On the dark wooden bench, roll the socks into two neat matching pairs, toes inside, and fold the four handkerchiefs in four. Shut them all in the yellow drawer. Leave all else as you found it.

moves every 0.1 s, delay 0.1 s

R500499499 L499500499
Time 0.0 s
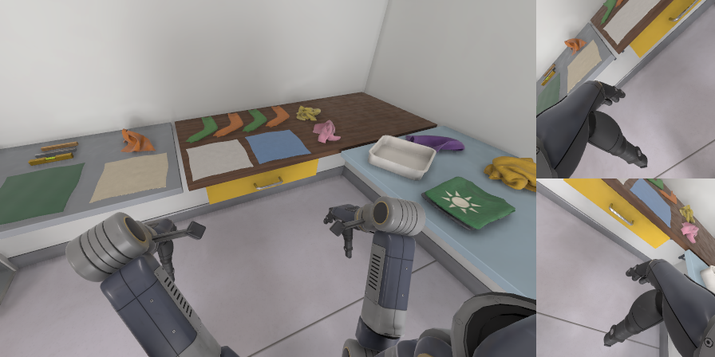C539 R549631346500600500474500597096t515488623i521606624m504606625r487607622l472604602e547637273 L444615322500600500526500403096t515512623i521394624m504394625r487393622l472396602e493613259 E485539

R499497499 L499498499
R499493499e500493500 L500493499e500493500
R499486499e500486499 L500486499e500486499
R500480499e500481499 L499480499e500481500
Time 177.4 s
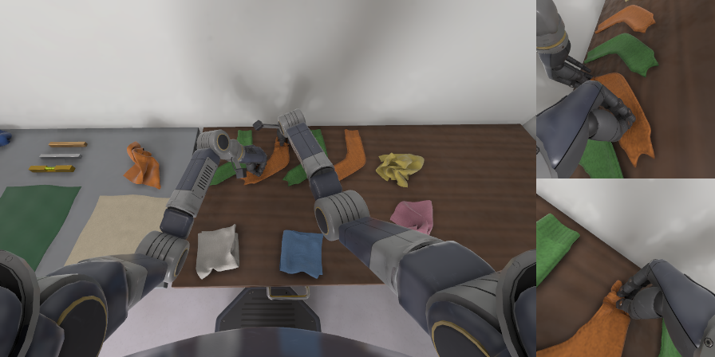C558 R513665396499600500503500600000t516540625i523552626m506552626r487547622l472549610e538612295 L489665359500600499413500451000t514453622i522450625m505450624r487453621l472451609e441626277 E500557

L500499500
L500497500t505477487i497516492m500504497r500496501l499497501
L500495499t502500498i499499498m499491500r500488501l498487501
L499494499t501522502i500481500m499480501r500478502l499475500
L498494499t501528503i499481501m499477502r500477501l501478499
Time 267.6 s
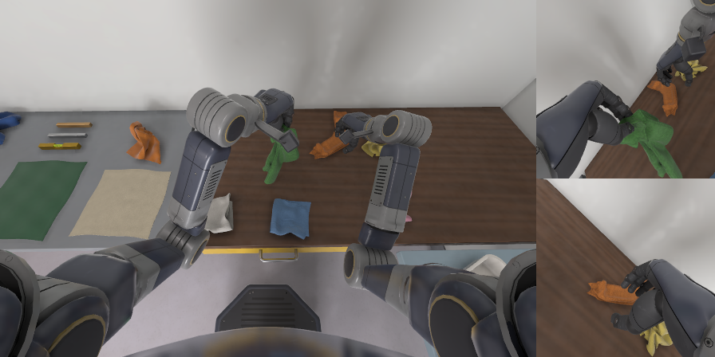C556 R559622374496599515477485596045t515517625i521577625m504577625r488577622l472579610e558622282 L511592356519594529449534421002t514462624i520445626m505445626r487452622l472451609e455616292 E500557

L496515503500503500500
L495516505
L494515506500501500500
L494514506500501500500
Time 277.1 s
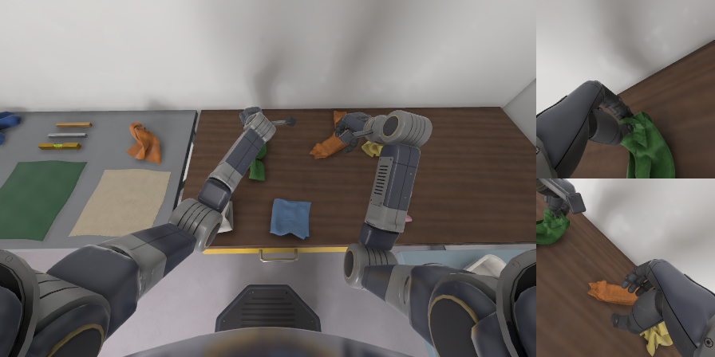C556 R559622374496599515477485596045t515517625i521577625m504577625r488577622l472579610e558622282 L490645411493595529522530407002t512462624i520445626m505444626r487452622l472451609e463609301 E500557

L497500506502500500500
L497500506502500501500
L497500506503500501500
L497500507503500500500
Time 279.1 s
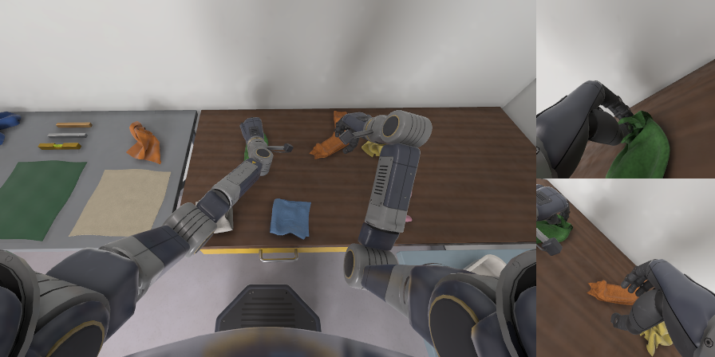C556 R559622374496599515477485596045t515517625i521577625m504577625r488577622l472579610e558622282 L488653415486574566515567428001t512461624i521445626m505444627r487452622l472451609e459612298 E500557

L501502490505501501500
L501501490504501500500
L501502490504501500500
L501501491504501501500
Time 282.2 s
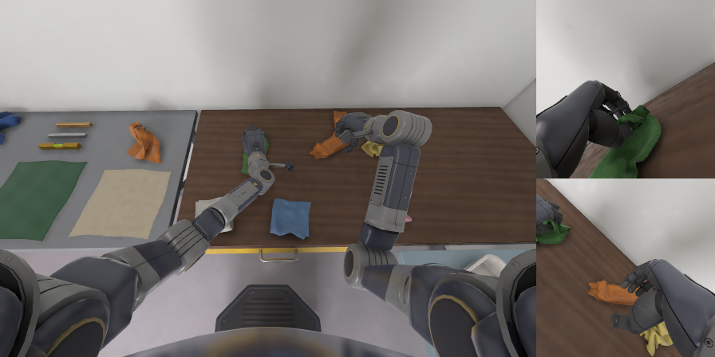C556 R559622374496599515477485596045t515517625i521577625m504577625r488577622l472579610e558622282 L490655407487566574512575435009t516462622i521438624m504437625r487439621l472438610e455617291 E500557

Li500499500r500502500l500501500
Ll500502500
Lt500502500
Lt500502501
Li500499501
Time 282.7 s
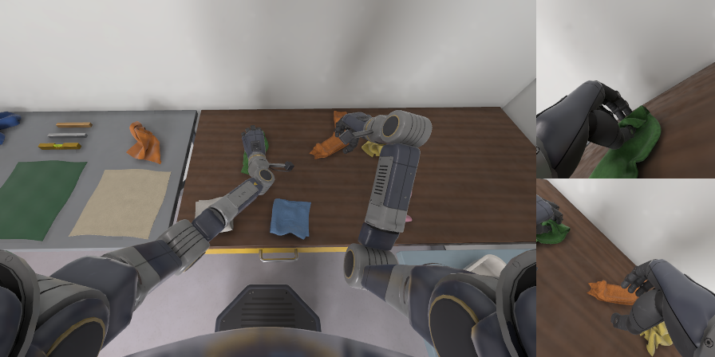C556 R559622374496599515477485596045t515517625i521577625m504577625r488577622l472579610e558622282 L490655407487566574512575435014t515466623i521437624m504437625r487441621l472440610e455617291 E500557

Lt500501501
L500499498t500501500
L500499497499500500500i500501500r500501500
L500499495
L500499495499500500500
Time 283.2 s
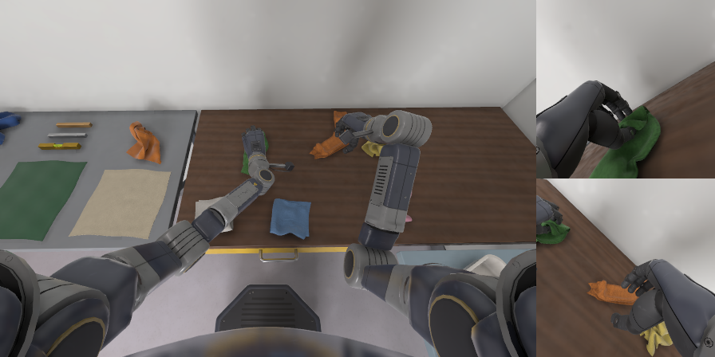C556 R559622374496599515477485596045t515517625i521577625m504577625r488577622l472579610e558622282 L490655406487566574512575435016t515468624i521436625m504437625r487442621l472440610e455618290 E500557

L501499495
L501499494499500500500
L501499494499500499500
L500499494498500499500
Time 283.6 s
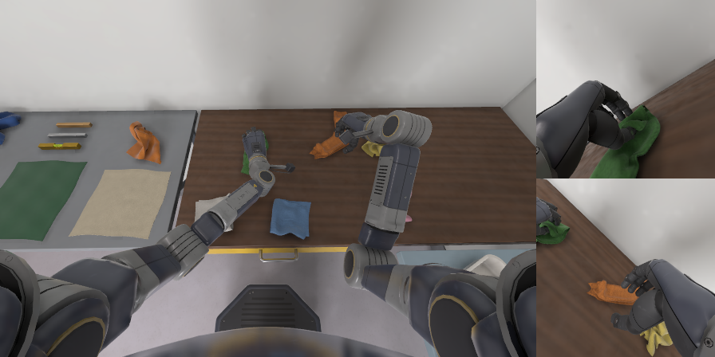C556 R559622374496599515477485596045t515517625i521577625m504577625r488577622l472579610e558622282 L491655404487568573512574433016t515468624i521437625m504437625r487442621l472440610e455619288 E500557

L500499493
L500499492498501500500
L500499492498500500500
L500499492498500500500
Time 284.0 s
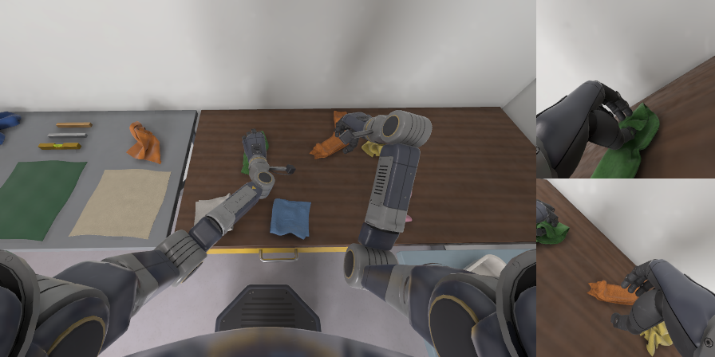C556 R559622374496599515477485596045t515517625i521577625m504577625r488577622l472579610e558622282 L491654401488570570512572431016t515468624i521437625m504437625r487442621l472440610e454620285 E500557

L500499491497500500500t500503500i500499500m500499500r500497500l500498500
L499497491495501499500t500504500i500498500m500498500r500492500l500493500
L499494491494502499500l500493500
L498490491493502499500
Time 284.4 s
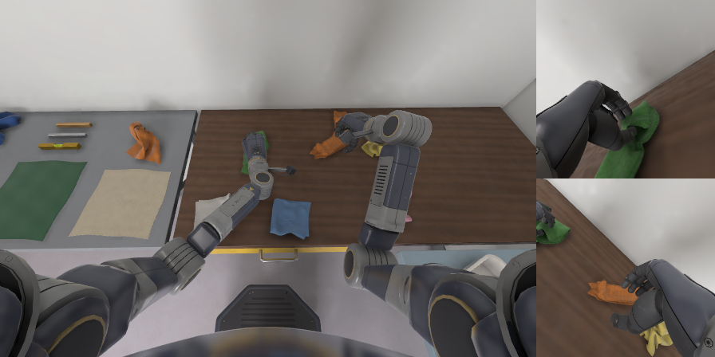C556 R559622374496599515477485596045t515517625i521577625m504577625r488577622l472579610e558622282 L491654397489575566512566426021t515471624i521435625m504435625r487435621l472434610e453622281 E500557

L498487491493502499500
L497485491492502499500
L496485490492503499500
L494485489493506500500
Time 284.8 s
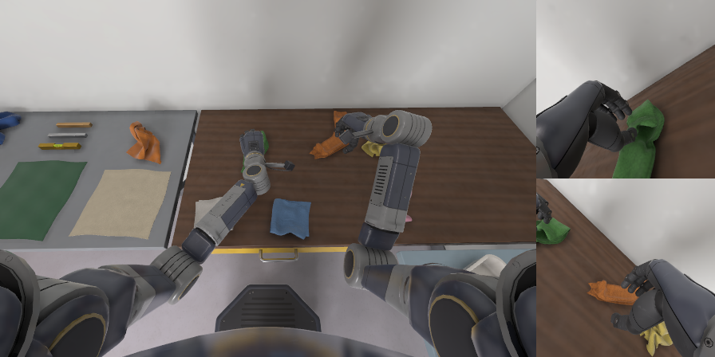C556 R559622374496599515477485596045t515517625i521577625m504577625r488577622l472579610e558622282 L490648393493582557510557418022t515472624i521435625m504435625r487434621l472432610e452624277 E500557

L493485488493509501500
L490485487493511501500
L487485487494511501500
L484485487494510501500
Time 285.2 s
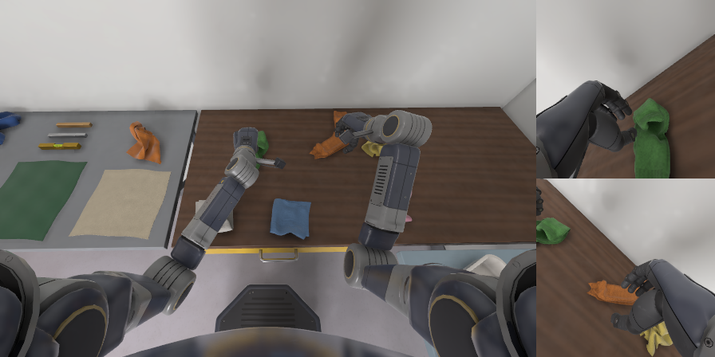C556 R559622374496599515477485596045t515517625i521577625m504577625r488577622l472579610e558622282 L487642387500587549497549413022t515472624i521435625m504435625r487434621l472432610e448625272 E500557

L483485488494509501500
L483485488494509501500
L482486488495509501500
L482487488495509501500
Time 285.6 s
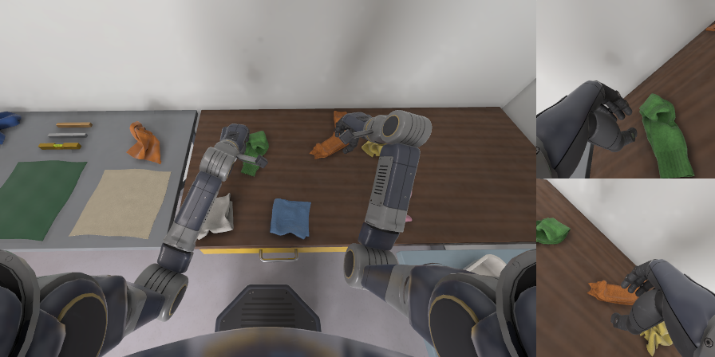C556 R559622374496599515477485596045t515517625i521577625m504577625r488577622l472579610e558622282 L479635382505591541484541410022t515472624i521435625m504435625r487434621l472432610e445626269 E500557

L482487488495508501500
L483487489496507500500
L484489490496506500500
L485490491497505501500
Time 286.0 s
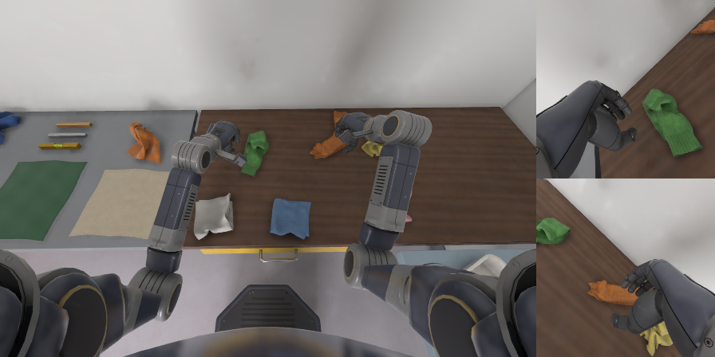C556 R559622374496599515477485596045t515517625i521577625m504577625r488577622l472579610e558622282 L472630377509594534474535410022t515472624i521435625m504435625r487434621l472432610e443626269 E500557

L485490492497505501500
L486491492497505500500
L487491493497504500500
L488492493497503500500
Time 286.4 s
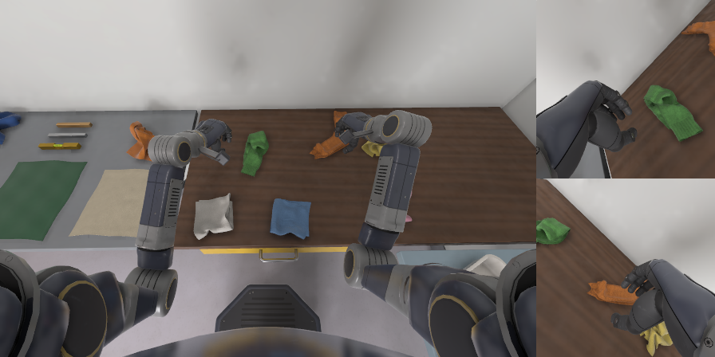C556 R559622374496599515477485596045t515517625i521577625m504577625r488577622l472579610e558622282 L466627374510595529467531411022t515472624i521435625m504435625r487434621l472432610e441625270 E500557

L490493494498503500500
L495496496
hold
hold
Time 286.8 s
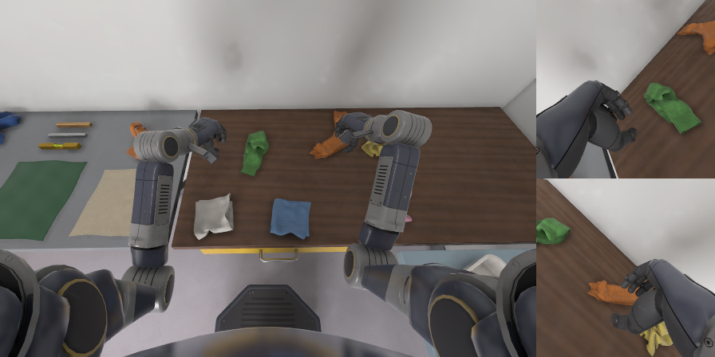C556 R559622374496599515477485596045t515517625i521577625m504577625r488577622l472579610e558622282 L464625372511596527465529411022t515472624i521435625m504435625r487434621l472432610e440625271 E500557

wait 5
B502500500
B510500500
L500500500 B523500500
B535500500
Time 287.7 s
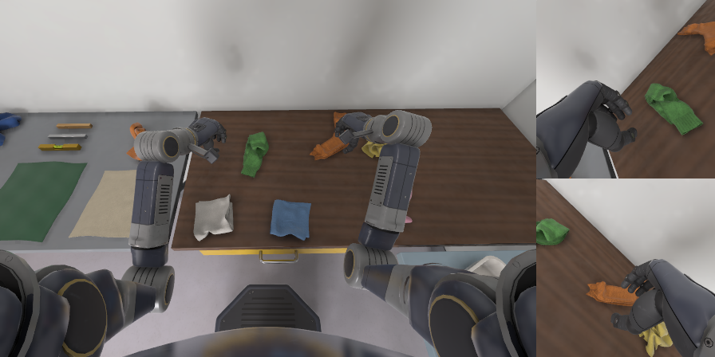C555 R559622377496599516477484596045t515517625i521577625m504577625r488577622l472579610e558622287 L463624375511595528465530411022t515472624i521435625m504435625r487434621l472432610e440625275 E500557

B541500500
B540500500
B532500500
B519500500
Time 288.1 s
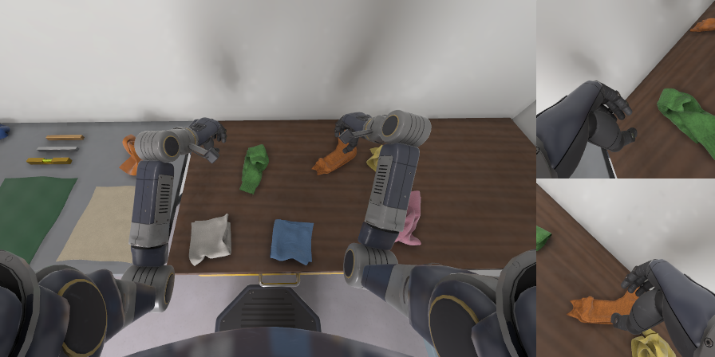C558 R558625372497599514479485597045t515517625i521577625m504577625r488577622l472579610e555624278 L462627372512596526463529412022t515472624i521435625m504435625r487434621l472432610e437626269 E500557

hold
hold
hold
hold
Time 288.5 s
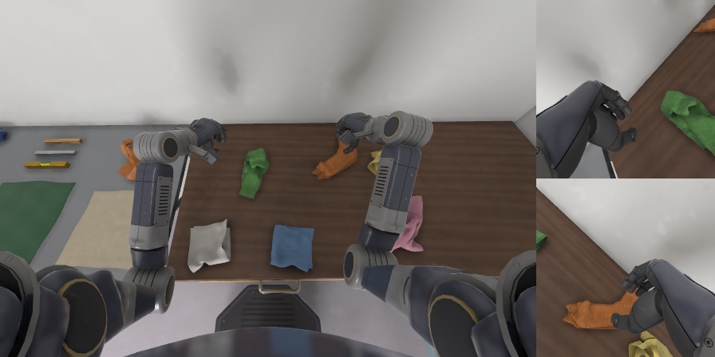C558 R558625361497599515480484597045t515517625i521577625m504577625r488577622l472579610e555626270 L463628362512595527463530412022t515472624i521435625m504435625r487434621l472432610e437628261 E500557

hold
hold
hold
hold
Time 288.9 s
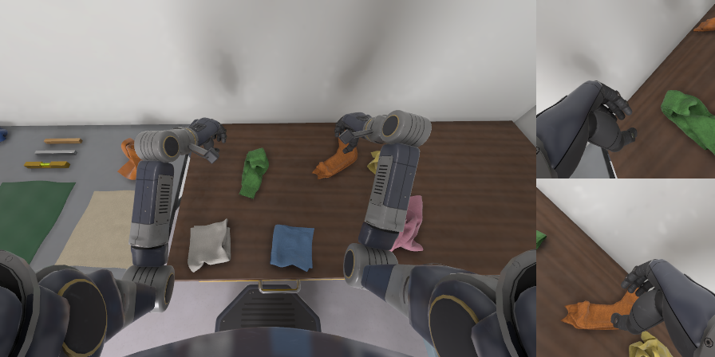C558 R558626363497599515480485597045t515517625i521577625m504577625r488577622l472579610e555626271 L463629363512596527463529412022t515472624i521435625m504435625r487434621l472432610e437628262 E500557

hold
hold
R500500499500499500500 L504501503498499500500t500508500i500492500m500491500r500492500l500492500
R500500498500498500500 L509502506496497501500t500517500i500483500m500483500r500484500l500485500
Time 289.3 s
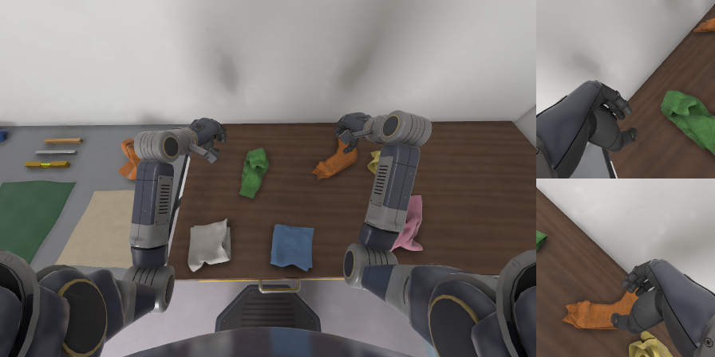C557 R558626363497599515479485597045t515517625i521577625m504577625r488577622l472579610e555626271 L464629364512596526464528411025t515473624i521433625m504433625r487432621l472430610e437628264 E500557

R500499497500497500500 L511503507495496502500t500518500i500482500m500483500r500486501l500482500
R500499497500497500500 L512503508494496501500m500489500r500488500
R500499496500497500500 L513503509494496501500
R500500496500496500500 L514504509493495502500
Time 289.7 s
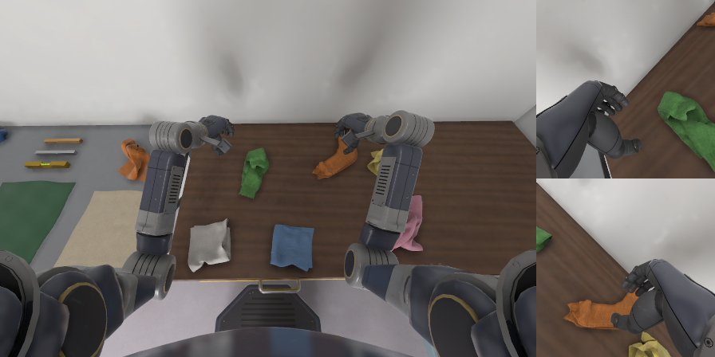C558 R558626362496599515475485596045t515517625i521577625m504577625r488577622l472579610e556626271 L469631367508598518469520407060t515491624i521415625m504416625r487415622l472412610e436626271 E500557

R500500496500496500500 L515505511491494502500
R500500495500495500500 L516506512490494502500
R500500494500495500500 L517507513490493502500
R500499494500494500500 L518508513489492502500
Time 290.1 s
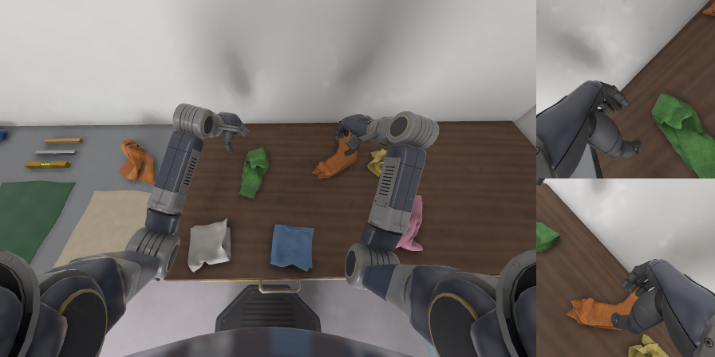C558 R558626360495599514468485593045t515517625i521577625m504577625r488577622l472579610e556626271 L476634372504600503478504403061t515491624i521415625m504415625r487414622l472412610e439620283 E500557

R500499494500494500500 L518509512488492502500
R500500493500493500500 L518510512487492502500
R499500493500493500500 L516511511487491503500
R499500493500493500500 L515511509487491503500
